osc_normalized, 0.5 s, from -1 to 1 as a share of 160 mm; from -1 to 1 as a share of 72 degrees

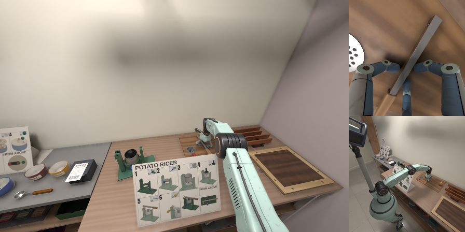R 711 -162 14, 17 -3 -98, 12 -99 6, 33, tips 0 -24 132, 22 12 132, -22 12 132. Base. Camera 57 195 731, 84 -14 -53, -17 -99 0

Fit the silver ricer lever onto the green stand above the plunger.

[-0.001, 0.000, -0.005, 0.000, 0.000, 0.000, 0.66, 0.000, 0.025, 0.002, -0.026, -0.012, 0.000, 0.026, -0.012, 0.000, 0.000, 0.000, 0.000]
